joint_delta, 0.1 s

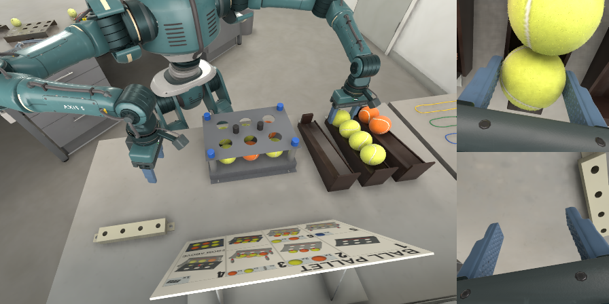R joints 100 62 -104 113 92 -92 -3, 399 -303 162, -8 -12 -99, 80 -60 0, 70. L joints 82 52 -99 78 88 -73 0, 521 349 48, 1 0 -100, -45 -89 0, 65. Torso joints 398. Base. Camera 791 -307 626, -53 31 -79, 57 82 -6

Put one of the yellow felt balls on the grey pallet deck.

L500500500500500500500491 B500500500
